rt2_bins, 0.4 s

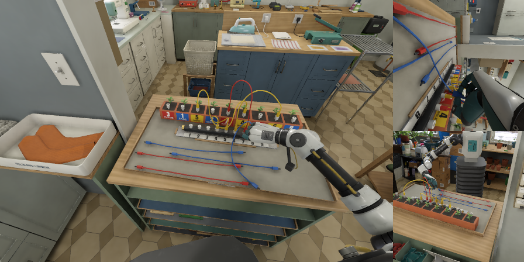R 514 -349 114, 79 -4 -61, 16 98 15, 1, tips 18 34 106, 19 57 107, 6 45 62, -10 44 55, -22 42 51. Base. Head -12 45. Camera 79 -22 644, 68 -14 -72, -21 -98 0

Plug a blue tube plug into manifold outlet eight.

0 134 122 130 117 104 154 255 128 128 128 128 128 128 128 128 128 128 128 128 128 128 128 128 128 128 128 128
